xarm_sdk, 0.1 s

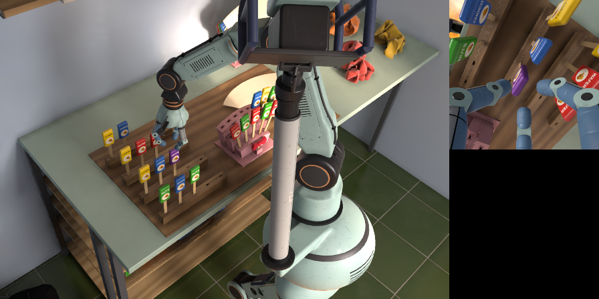R 372 197 206, 0 5 -100, 100 2 0, 34, tips 0 -25 147, 22 13 146, -22 13 147. Base. Camera -436 800 1242, 48 -50 -73, -67 -74 6
arm.set_servo_cartesian([371.7, 197.1, 206.0, -179.9, -3.1, 91.0])
arm.set_gripper_position(206)
arm.move_thumb(0.0, -25.4, 146.7)
arm.move_index(21.8, 12.7, 146.5)
arm.move_middle(-21.7, 12.6, 147.0)
base.move(0.0, 0.0, 0.0)

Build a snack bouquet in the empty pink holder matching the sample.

arm.set_servo_cartesian([373.9, 237.4, 187.0, -180.3, -3.2, 91.1])
arm.set_gripper_position(204)
arm.move_index(21.1, 12.8, 146.6)
arm.move_middle(-21.3, 11.7, 146.2)
